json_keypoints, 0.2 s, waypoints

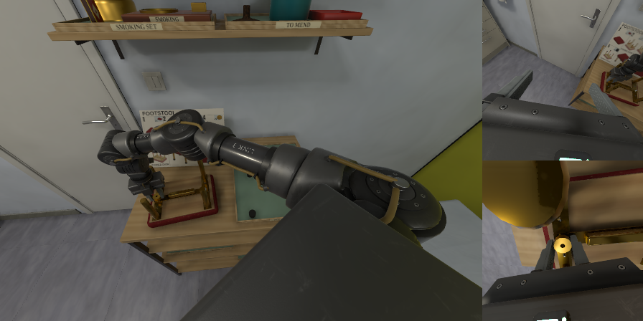R 614 -21 899, 0 1 -100, -35 -94 -1, 31. L 473 393 1266, 79 -17 -59, -27 -96 -9, 110. Base. Head -41 46. Camera 111 -53 1490, 52 -45 -72, -66 -76 0
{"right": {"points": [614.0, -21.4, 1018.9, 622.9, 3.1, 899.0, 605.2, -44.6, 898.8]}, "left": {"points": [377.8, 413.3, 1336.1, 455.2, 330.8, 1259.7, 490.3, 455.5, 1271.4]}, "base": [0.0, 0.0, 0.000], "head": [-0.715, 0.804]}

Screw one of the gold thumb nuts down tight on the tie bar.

{"right": {"points": [613.2, -21.2, 1019.0, 629.4, -6.8, 899.1, 597.8, -34.5, 898.9]}, "left": {"points": [377.9, 413.5, 1336.0, 455.4, 331.1, 1259.7, 490.4, 455.7, 1271.4]}, "base": [0.3, 0.0, 0.001], "head": [-0.713, 0.804]}
